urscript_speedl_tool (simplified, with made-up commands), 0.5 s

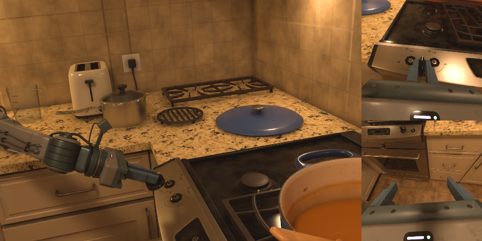R -332 284 -27, 66 63 41, 47 8 -88, 110. L -101 405 767, 87 45 22, 24 0 -97, 14. Camera 459, -3 33 94, 100 8 0

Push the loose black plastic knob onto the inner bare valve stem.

right: speedl(in_tool([0.000, 0.001, 0.001, 0.00, 0.00, 0.00]), a=5)
right: rq_move(0)
left: speedl(in_tool([0.005, 0.054, 0.052, 0.00, 0.00, 0.00]), a=5)
left: rq_move(255)
